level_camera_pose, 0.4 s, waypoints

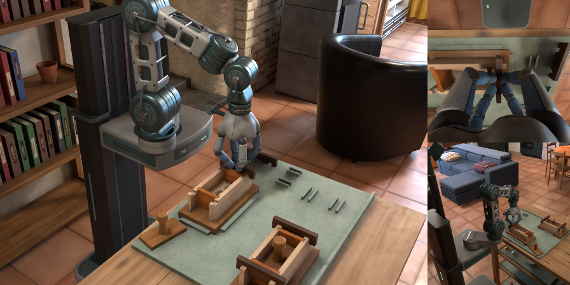R 81 695 1053, 1 100 0, 99 -1 17, 15, tips 0 -17 155, 17 0 156, 0 17 156, -17 0 155. Base. Camera 803, 1 51 86, 100 -2 0
R520674513501600500599499517015t500500500i500500500m500500500r500500500 B500500500

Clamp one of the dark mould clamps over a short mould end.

R520674513501600500599499517004t500500499i501500500m500501500r501500500
